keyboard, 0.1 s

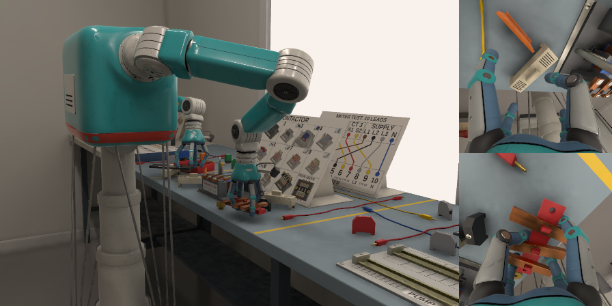R 48 347 1257, 0 100 0, -95 0 -32, 28, tips 0 -19 123, 50 0 129, 0 22 122, -50 0 127. L -131 297 1639, 1 97 -25, 100 -1 -2, 70, tips 0 29 123, 76 0 122, 0 -55 123, -76 0 122. Base. Camera 381, 0 15 99, 100 0 0

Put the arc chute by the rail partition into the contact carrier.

R> a2 r19 w9 e1 x15 index -2 0 0 ring 2 0 0
